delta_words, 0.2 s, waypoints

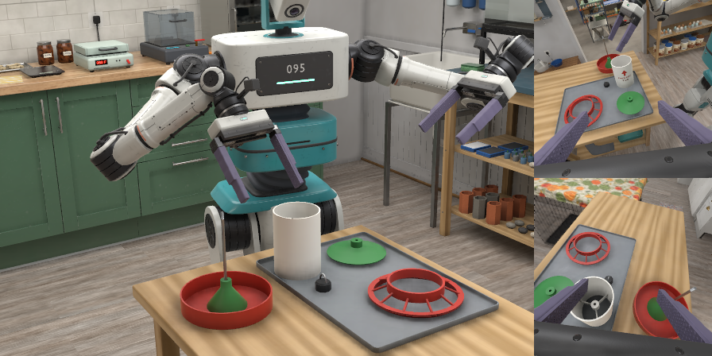R -7 502 1434, 41 74 -53, -79 -1 -62, 128. L 377 442 1611, -72 60 -34, -39 4 92, 128. Base. Camera 708, -1 32 95, 100 3 0

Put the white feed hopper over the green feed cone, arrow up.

R right 34 down 12 away 24 tipaway 1 ccw 7 L right 0 B500500500
